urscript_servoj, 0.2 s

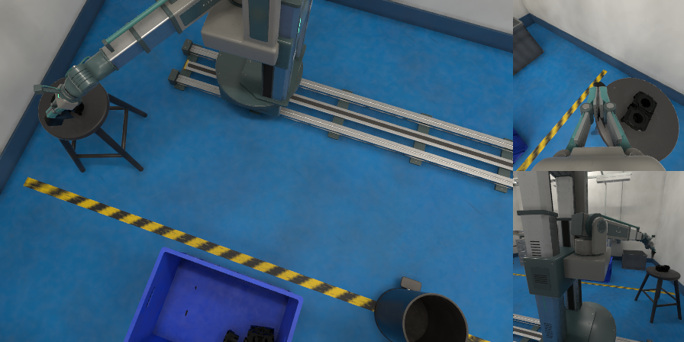R joints -55 83 103 91 -26 -34 -148, 573 638 640, 64 48 -60, 60 -80 0, 2. Torso joints 367. Base. Camera -290 917 1807, 8 -25 -97, -95 -31 -1
servoj([-0.9513, 1.4475, 0.103, 0.091, -0.4509, -0.5884, -2.5748])
rq_move(251)
set_torso([0.367])
set_base([0.000, 0.000, 0.0000])

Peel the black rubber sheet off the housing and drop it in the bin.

rq_move(255)
set_base([-0.023, 0.001, 0.0276])
